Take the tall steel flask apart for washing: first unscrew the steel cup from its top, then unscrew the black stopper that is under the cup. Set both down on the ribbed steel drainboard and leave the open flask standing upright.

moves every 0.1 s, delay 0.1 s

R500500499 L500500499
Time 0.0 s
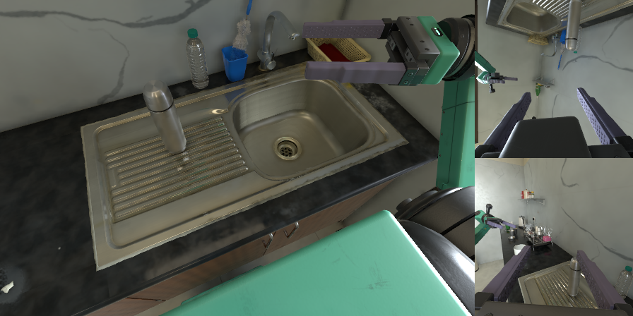C558 R522545316401507510511507599080e585596265 L424559264549516586413519546080e436600184

R499503500500499497500 L502501502501502503500
R496508502499498492500 L504502505502505508500
R491517506498495485500 L508505512503511516500
R485528510496492478500 L513509520506517525500
R479538514495489476500 L517512527511524532500
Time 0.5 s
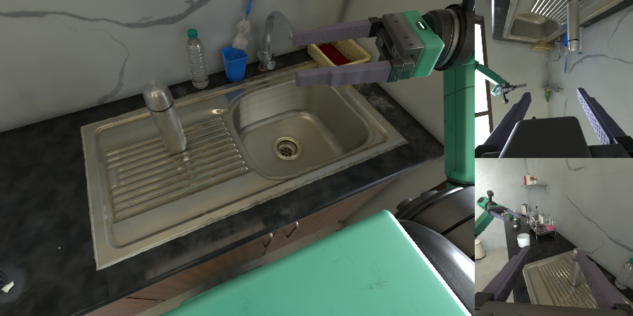C558 R518553319404528502504508600080e592588272 L427561269558524578420496560080e428598189

R475544517494488478500 L519514532515529536500
R473547519493489484500 L520515534517532537500
R473546519494492492500 L520515533519533536500
R473544519496496500500 L520515532521534536500
R472543520497499506500 L519515531521534536500
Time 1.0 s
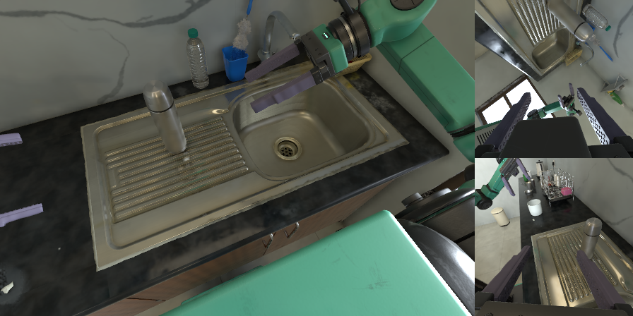C559 R503577328415549481489520597080e596572285 L438569287571550549490438578080e406586204

R470543520498500509500 L518515532520534536500e479474550
R468543521499502511500 L516515533519533536500e491481559
R467544523501505512500 L515515534518533537500e499482560
R468543523503506511500 L514514535517533539500e503476557
R468544522505508509500 L514513535516532540500e506472551
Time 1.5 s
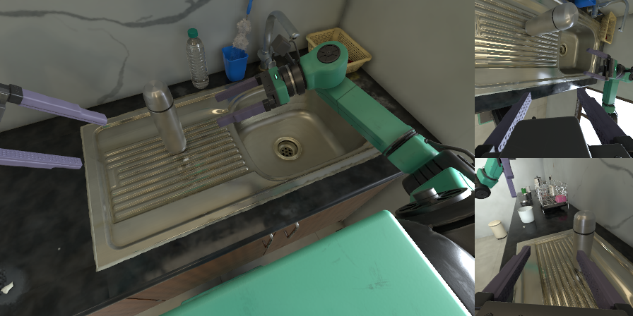C559 R487602340407532484490519598080e580589288 L446578306549582529575443534080e401573234

R468545523507510506500 L513512536516531541500e508468544
R471543521509511501500 L513511536516529538500e512472538
R474538520510511497500 L512509535514527532500e514479531
R480529516509510495500 L511506528511521524500e510482521
R486519510507508495500 L508503519509514515500e506487512
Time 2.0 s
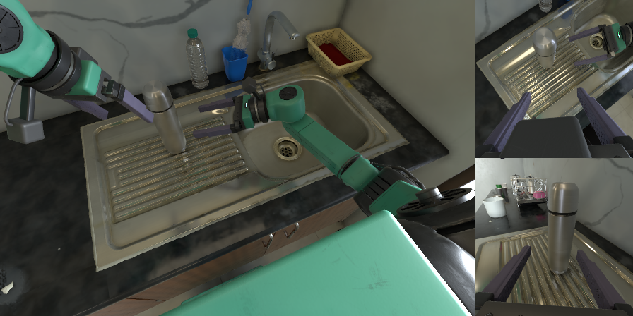C559 R472625352406533506508503600080e566598287 L452585325505593537597504477080e406560252

R492509505504505497500 L505501510506508507500
hold
R499499499 L502499500501501500500
hold
hold
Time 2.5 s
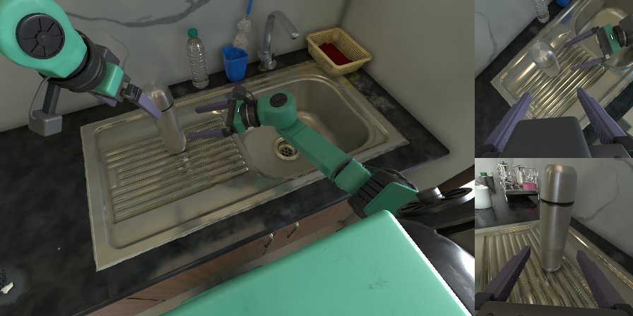C559 R471626353406534510511500599080e566599287 L453585328504591540596508473080e407558254

hold
L500499498
R499498497 L500499497
L501499497
hold
hold
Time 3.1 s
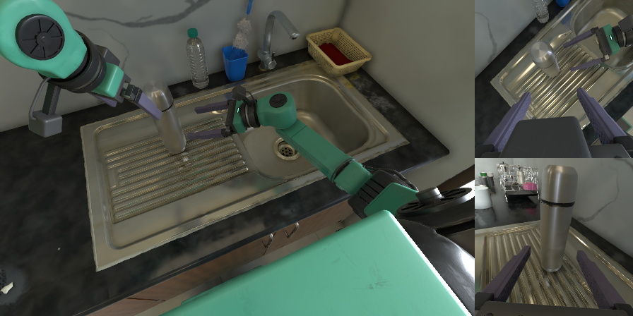C559 R470626353406534510511500599080e566599287 L453585327504591540596508473080e407558254

L500499499
R496500500
R489501500501500501500
R480503501501500502500
R473505502500500503500
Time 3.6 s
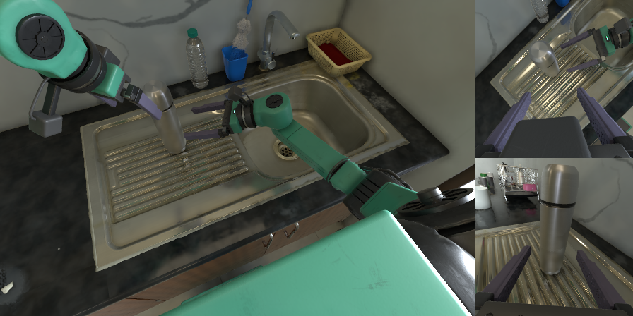C559 R465627353406532510510500599080e561600287 L453585327504591540596508473080e406558254

R469505502500500504500
R468505502501500504500
R469506502501501503500
R472505502501501503500
R479504501
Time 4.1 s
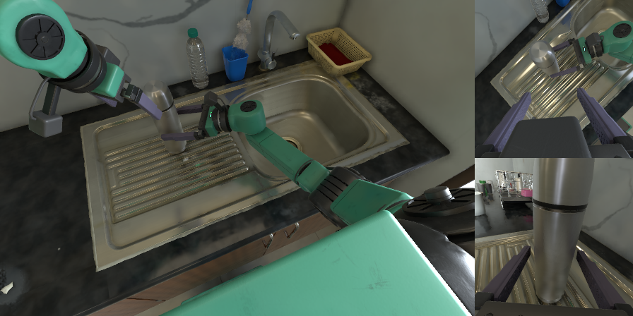C559 R449630355404525510511500599080e546601290 L453585327504591540596508473080e407558254

R487502500500500501500
R494500500500500501500
hold
hold
R501499499500500500460
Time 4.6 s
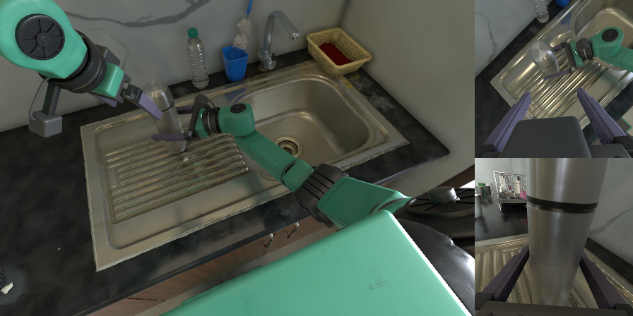C559 R445631355403524510510500599080e542600290 L453585327504591540596508473080e407558253

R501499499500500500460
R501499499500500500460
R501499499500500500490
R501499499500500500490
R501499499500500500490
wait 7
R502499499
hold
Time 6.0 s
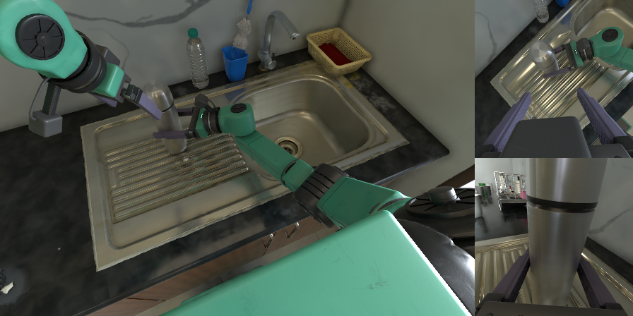C559 R445631355403524510510500599065e542600290 L453585327504591540596508473080e407558254

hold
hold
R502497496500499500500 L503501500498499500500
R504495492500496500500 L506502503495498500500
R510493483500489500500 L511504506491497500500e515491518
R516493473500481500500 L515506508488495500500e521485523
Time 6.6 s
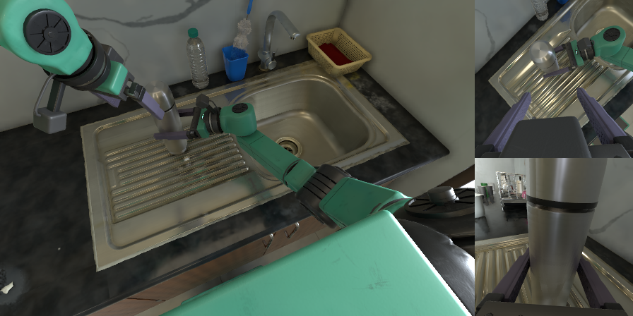C559 R448630352403524503503500600066e545600291 L456586329503594533597506475080e411557258

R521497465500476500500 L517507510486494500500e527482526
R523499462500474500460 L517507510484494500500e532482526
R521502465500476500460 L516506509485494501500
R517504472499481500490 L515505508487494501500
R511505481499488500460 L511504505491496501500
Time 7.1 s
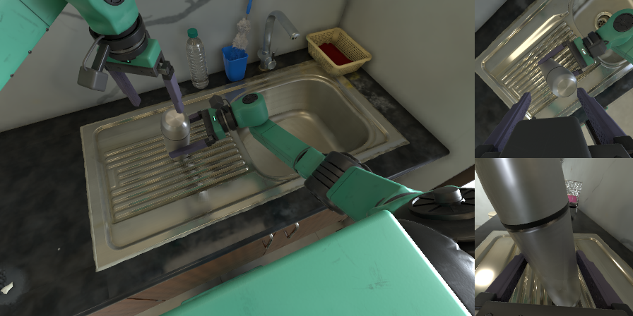C559 R457630337409525466465499594080e546596296 L463590334500600508599501484080e427548271

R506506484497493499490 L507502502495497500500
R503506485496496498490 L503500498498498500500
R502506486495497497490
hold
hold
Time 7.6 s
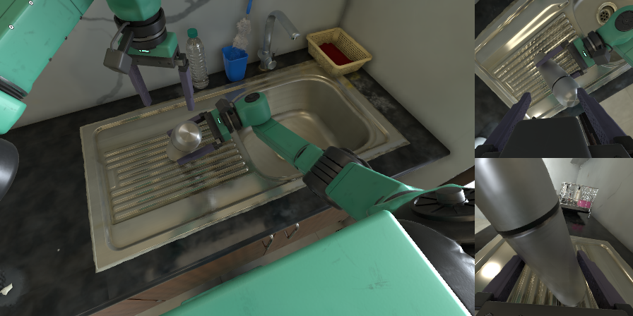C559 R459630335411523461459492591080e546595296 L466591335500600500599500488080e433547273

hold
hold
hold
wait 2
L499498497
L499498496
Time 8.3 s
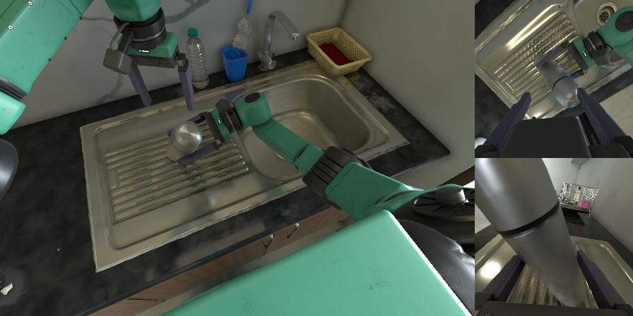C559 R459630334411523461459492591080e546595296 L466591335500600500599500488080e432547273

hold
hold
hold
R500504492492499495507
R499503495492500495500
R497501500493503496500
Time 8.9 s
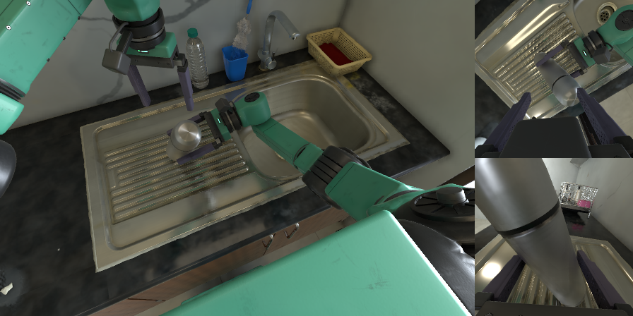C559 R459630335411523461459495591080e545595296 L466591335500600500599500488080e432547273

R494499505495506497500
R491498509496509498500
R489497512498511499500 L499499499
R488498513499512499507
R489498513500512500500
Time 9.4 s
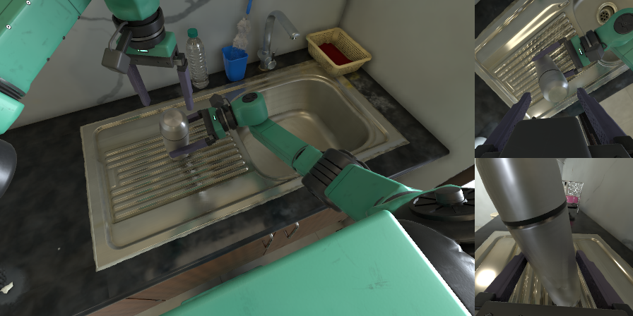C559 R454629341406525475475500597076e545597295 L465591336500600500599500488080e432547273

R490499511501511500507
R494499506501506500507
R498499500500502500507
R500499499500500500507
R501499499500500500507
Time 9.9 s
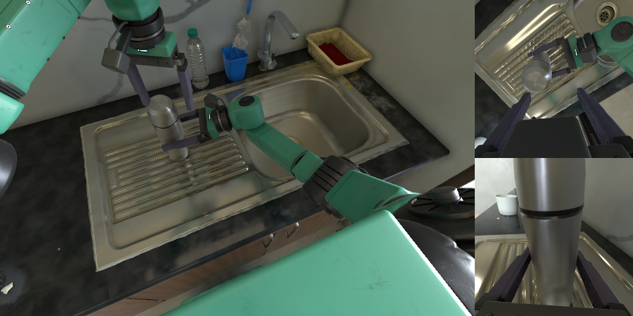C559 R451629344404525485484500599069e546598293 L466591336500600500599500488080e432547273

R500499498500500500507
R500499498
R500499498500500500510
R499499499500500500508
R499500500
R497501501500501500500
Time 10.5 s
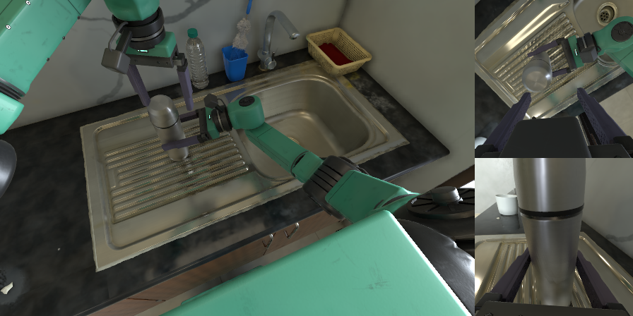C559 R451629345404524485484500599078e545598294 L466591335500600500599500488080e432547273

R496502503500502500500
R496503504500502500500
R495503504500502500500
R496502503
R497500502500501500500
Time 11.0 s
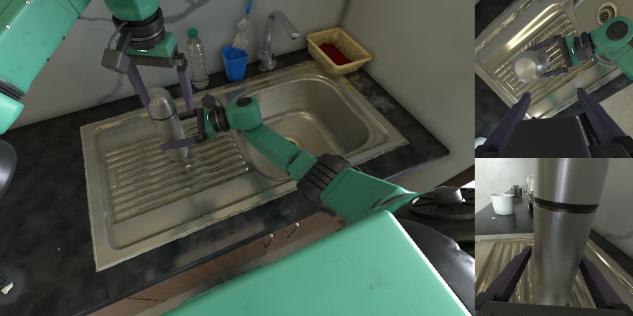C559 R449631347404524488487500599076e542597294 L466591335500600500599500488080e432547273

R498500500
hold
hold
R500498499500500500460
R501499499500500500460
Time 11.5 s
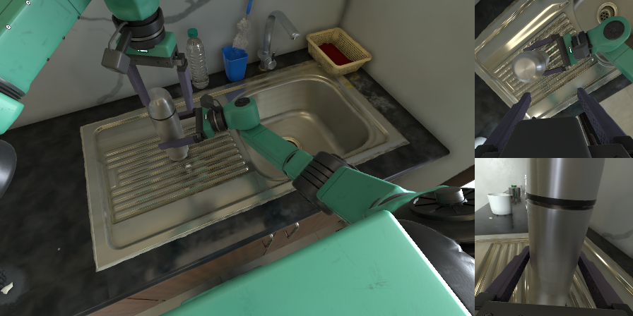C559 R448632348404524488488500599076e541597295 L466591335500600500599500488080e432547273

R500499499500500500460
R500499499501500500460
R500499499501500500490
R500499499500501500490
R500499499500501500490
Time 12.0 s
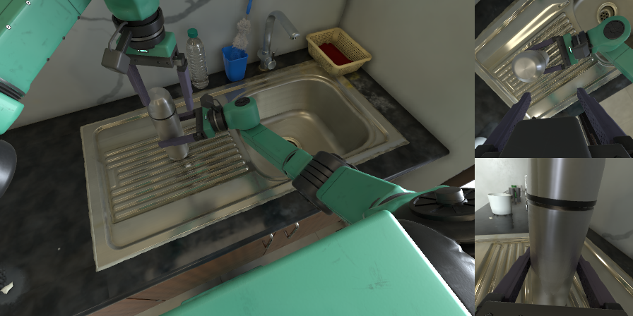C559 R448631348404524489488500599065e541597294 L466591336500600500599500488080e432547273

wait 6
R500499498
R499499498
hold
hold
hold
R501497497500499500500
R502495494500497500500
R507493488500493500500
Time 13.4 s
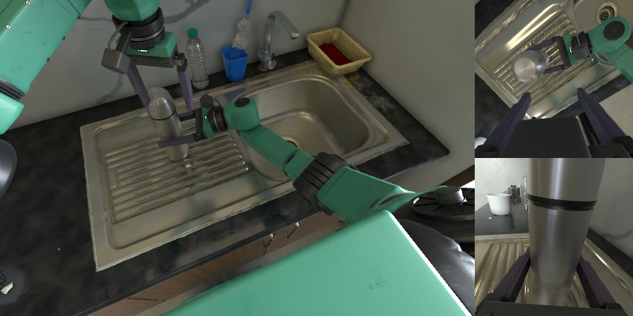C559 R448631347404524488487500599065e542597294 L466591335500600500599500488080e432547273

R512493481501489500500
R517495475501486500500
R519497473500484500500
R517500476500485500500
R512502482500489500500
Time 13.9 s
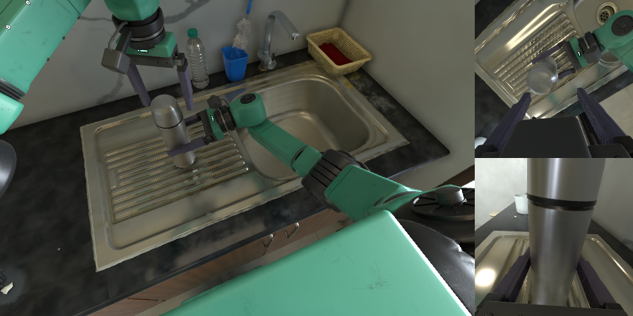C559 R456630337409525466465500594065e545595296 L466591335500600500599500488080e432547273

R507503489500493500500
R503503493
R501501496500499500500
hold
hold
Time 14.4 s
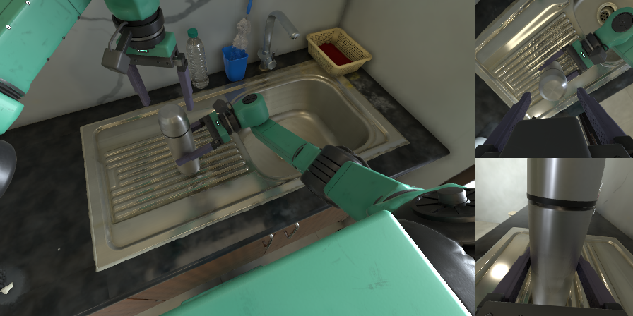C559 R459631333412524458457500590065e544595297 L466591335500600500599500488080e432547273

hold
L499511499500502500500
L498523499500504500500
L498531498500506500500
L498532498500506500500
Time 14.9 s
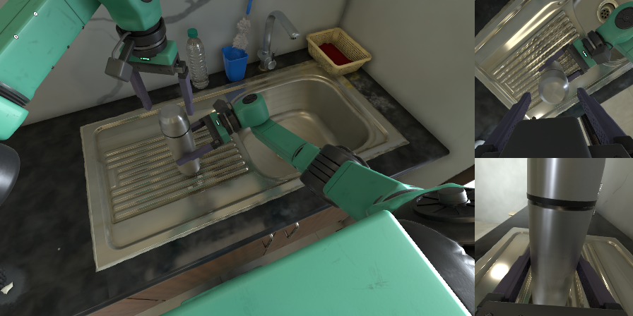C559 R459631333412524458457500590065e544595297 L465598336500600500599500484080e431552273

L499524499500504500500
L500513499500502500500
hold
hold
L499499499501500500460
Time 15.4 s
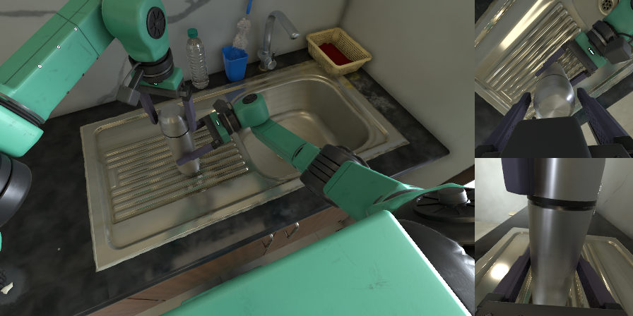C559 R459631333412524458457500590065e544595297 L465607335500600500598500478080e431555272

L499499499501500500460
L500499498500500500460
L499499499500500500460
L500499499500500500490
L499499498500500500490
L499499498500500500490
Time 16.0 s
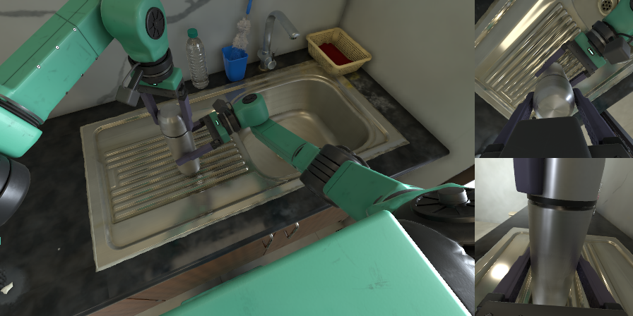C559 R459631333412524458457500590065e544595297 L465607336500600500598500478065e431555272

hold
hold
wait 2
L500499499500486500500
L500499499500469500500
R499500501500505500500 L498499500500452500500
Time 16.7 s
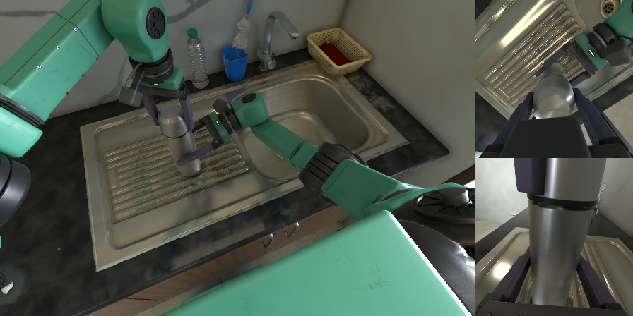C559 R459631332414524455454500589065e542594298 L465607335500600500600500505066e431555272

R499500503501509500500 L498499499500441500500
R499500503500512500500 L499499498500438501500
R498500506500517500500 L499499499500436501500
R500500505500518500500 L500499498500437500500
R500500503500518500500 L501499497500440500500e502506500
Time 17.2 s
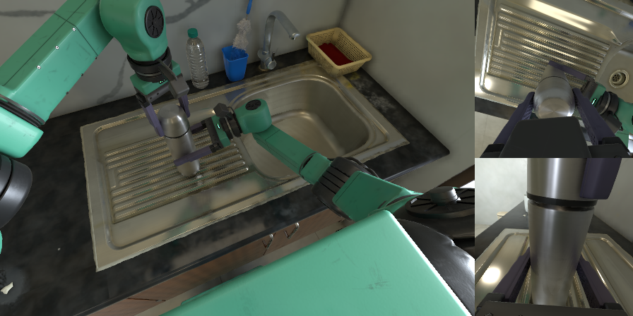C559 R458632334407525473472500596065e552600290 L465607336500600500548499587064e430556272

R499500503500518500500 L500499498500441500500
R499500503500517500500 L500499498500442500500
R499500503500517500500 L499499498500442500500
R500500503500518500500 L500499499500441500500
R501500503500517500500 L500499499500441500500
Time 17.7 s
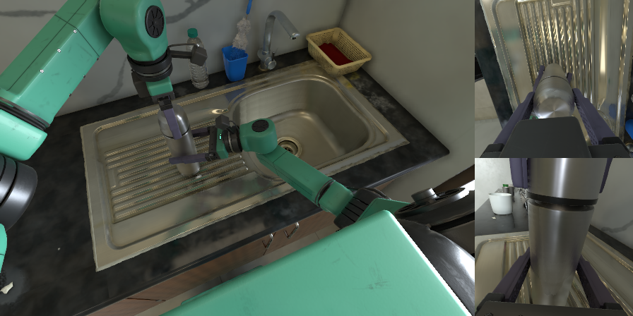C559 R458631336403524505505500600065e561605277 L465607336500600500444500583064e432557272

R501500502501517500500 L500499499500441500500
R501500502501517500500 L500499499501441500500e502506500
R502500502501517500500 L500499500501442500500
R502500502500517500500 L499499500501442500500
R502500502500517500500 L499499500501441500500
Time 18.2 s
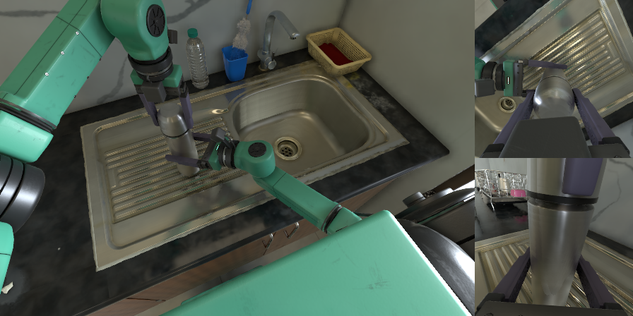C559 R458632338410525536537500593065e564607267 L465606335500600499401500487064e432560273

R503500502501517500500 L499499500501441500500
R502498502501517501500 L499500500501441500500
R502497502501517501500e507496508 L498500500500441500500
R503499502500517501500e502498508 L498500501500441500500
R503499502500518500500 L497500501500441501500
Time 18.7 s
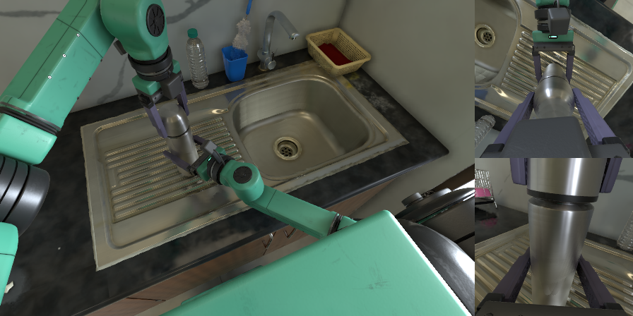C559 R459632340426524562564500577065e566606268 L465606336501600499467500406064e433561273

R503499501500518500500 L497500500500441501500e504506500
R503500500500516500500 L497500499501441501500
R503500500501514501500 L498500499501441501500
R503499500500511501500 L498500500501443501500
R502499500500508501500 L499499500500450501500
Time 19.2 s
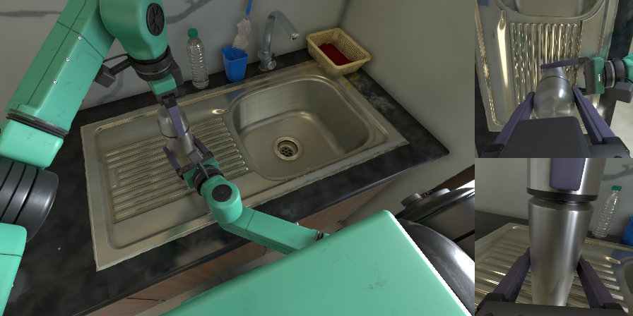C559 R461632341446524581583500556065e558610261 L465606336500600500569500427064e435564273

L499497500500469500500
L499494500
L499494499
hold
R500499499500500500500
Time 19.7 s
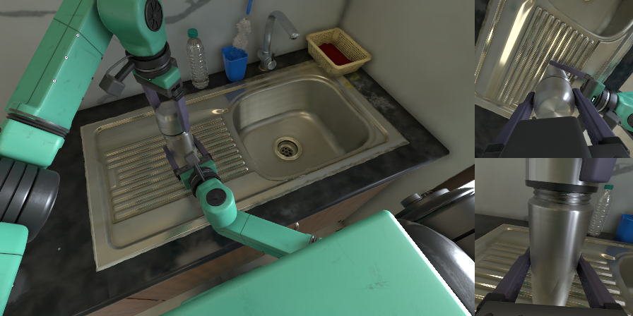C559 R461632341449524583585500553065e557610260 L465605336500600500586500448064e435564273

hold
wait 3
L501499499
L501500500
hold
L500499499
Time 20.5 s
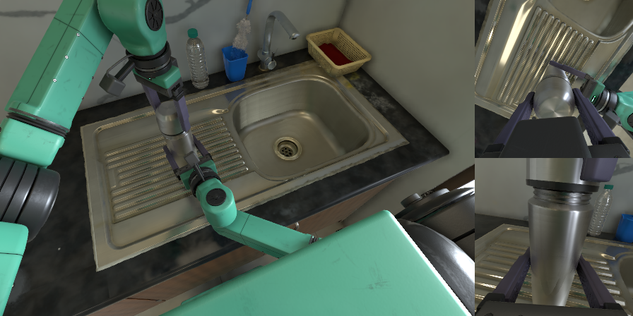C559 R461632341449524583585500553065e557610260 L465605336500600500586500448064e435564273

hold
hold
L500493499
L499486499500503500500
L496477498500523500500
L489472496501545500500e489478501
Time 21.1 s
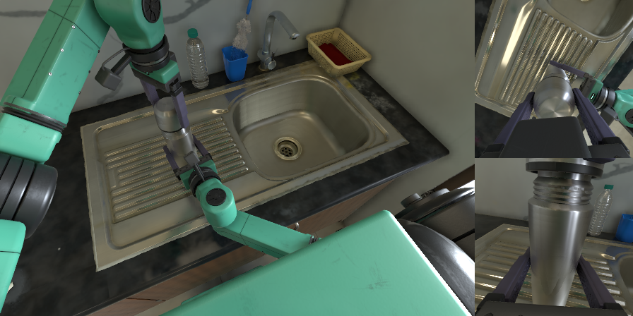C559 R461632341449524582585500553065e557610260 L464599336500600500577500436064e435560273

L472478494501554501500e474473494
L454487491500555501500e465476487
L443496489499555500500
L439505488499556499500
L444518489500557500500
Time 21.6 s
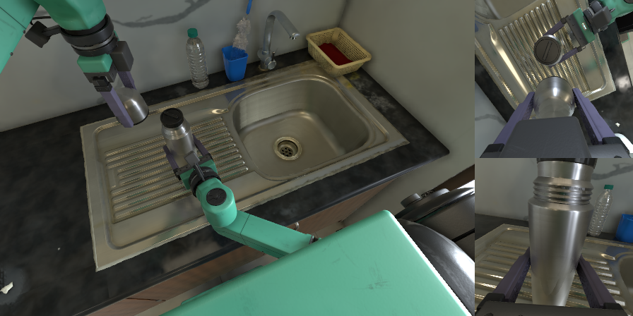C559 R462631341449524583585500553065e557610260 L437595331501600500474500403064e418552265

L453531491501556501500
L466545493500556501500
L478554496500556500500
L490561498501556500500
L498564499501557500500
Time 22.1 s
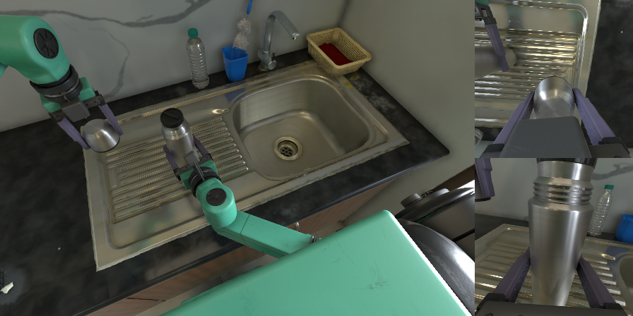C559 R462631341449524582585500553065e557610260 L423620329501600500406500465064e411561258

L501564499501557501500
L502562499501556500500
L502554500501556500500
L502543500501552500500
L501527499501533500500
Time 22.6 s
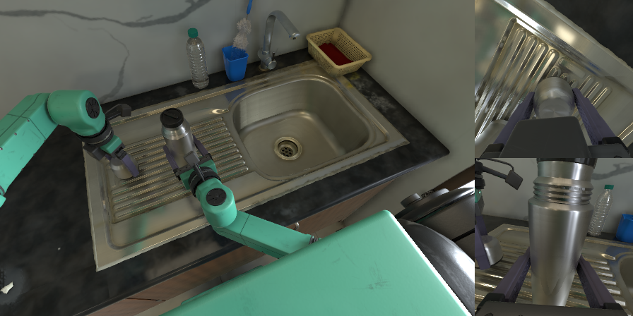C559 R462631341449524582585500553065e557610260 L423651328500600499422501563064e417572259

L501512499501512500500
L501504499
hold
hold
L500499500500500500500
hold
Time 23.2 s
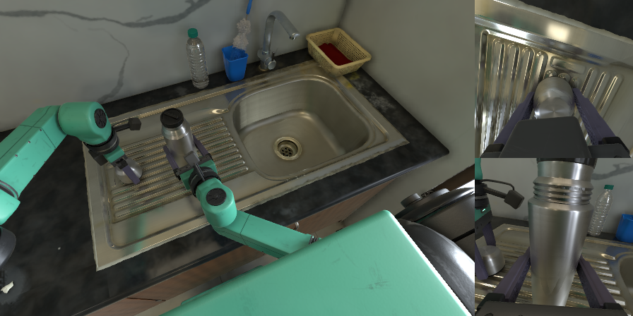C559 R461631341449524582585500553065e557610260 L423654329500600500429500571064e418573260

hold
hold
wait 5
L500499499500500500516
hold
hold
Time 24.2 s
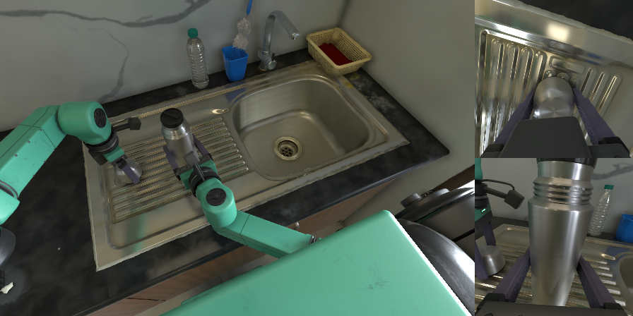C559 R461631341449524583585500553065e557610260 L423654329500600500429500571073e418573260

hold
L501497499500501500500
L502490498500508500500
L502480498500518500500
L501462498500532500500
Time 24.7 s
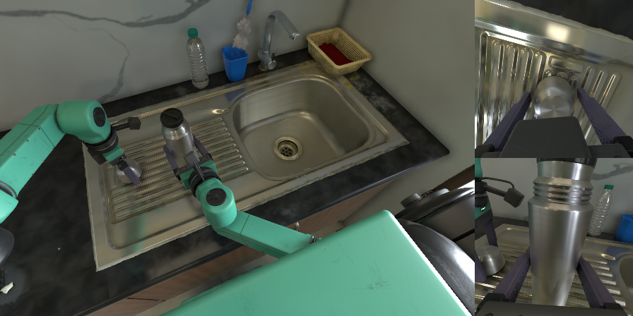C559 R461631341449524583585500553065e557610260 L423651329500600500436500577080e417571259

L501445499500543500500
L501435498500548500500
L501431499500549500486
L503432499499550500500
L507434500499550500500
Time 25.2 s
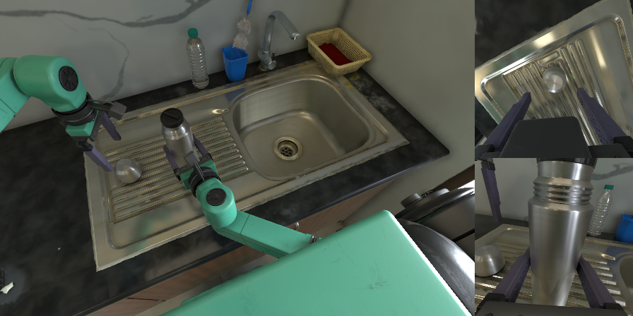C559 R462631341449524583585500553065e557610260 L423620329500600501513499599069e410558257

L520442502499550500500
L535453504500549500500
L550468507500549501500
L561481509500549501500
L564491509499549500500
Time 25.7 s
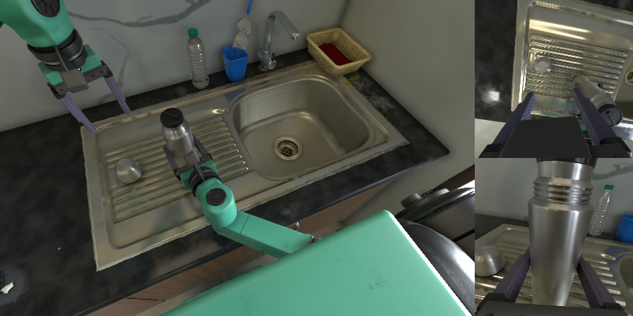C559 R461631341449524583585500553065e557610260 L444595332500600501592500540066e419547266

L560497509500547500500
L545499506500537500500
L528500503500524500500
L513500501501512499500
L503499499501504499500
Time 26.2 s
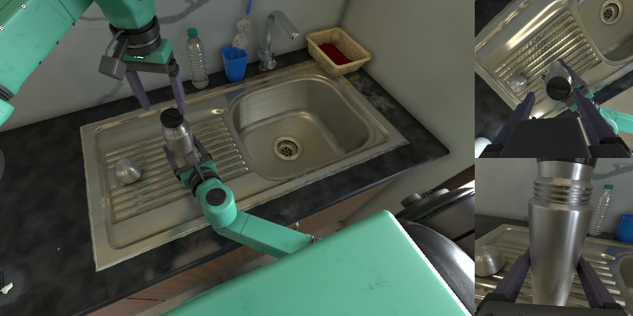C559 R461631341449524582585500553065e556610260 L465594336500600500598500482066e431546273

L499499498
hold
L500500499
L500504498500500500500
L500509497500501500500
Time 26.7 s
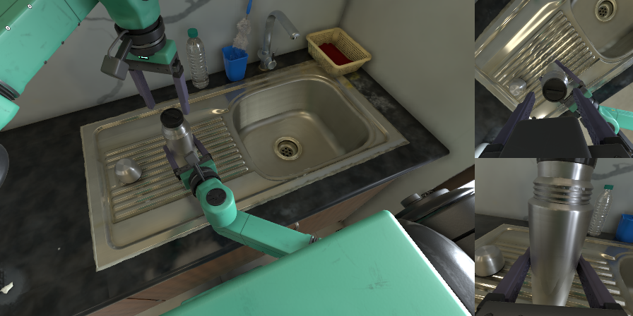C559 R461631341449524583585500553065e557610260 L465595336500600500598500481066e431546273

L499512497
L500512498500502500500
L500509498
L500505499
hold
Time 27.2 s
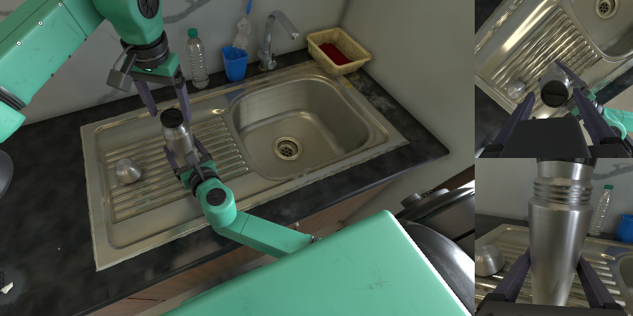C559 R461631341449524583585500553065e557610260 L465600335500600500598500479066e430549273

hold
L500499498500500500460
L500499498500500500460
L500499499500500500460
L500499499501500500460
L500500499501500500490
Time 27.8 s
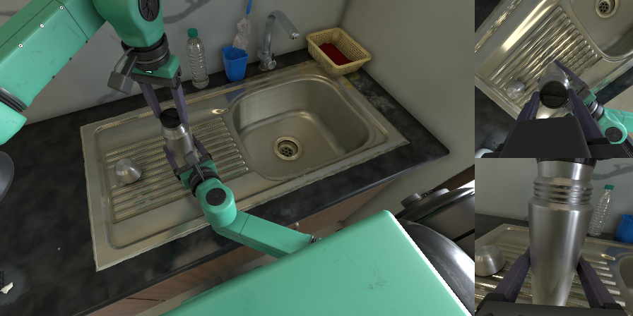C559 R461631341449524582585500553065e556610260 L465601335500600500598500479048e430549273

L500499499500500500490
L500499499500500500490
hold
hold
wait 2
L500499499500480500500
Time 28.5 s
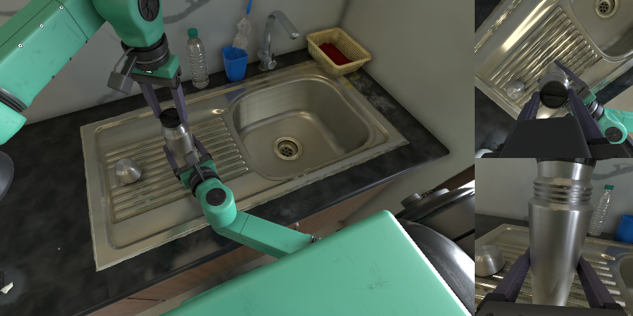C559 R461631341449524583585500553065e557610260 L465601335500600500598499479048e430549273

L500499499500459500500
L500499499501446500500
L500499499501441500500
L499499499500439500500
L500499499500440500500
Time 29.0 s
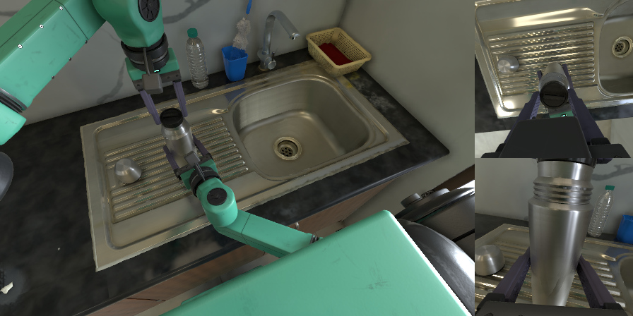C559 R461631341449524583585499553065e556610260 L465601335500600500582500558048e430549273

L500499499500440500500
L500499499501441500500e500504500
L500499499501441500500
L500499499501440500500
L500499500501440500500
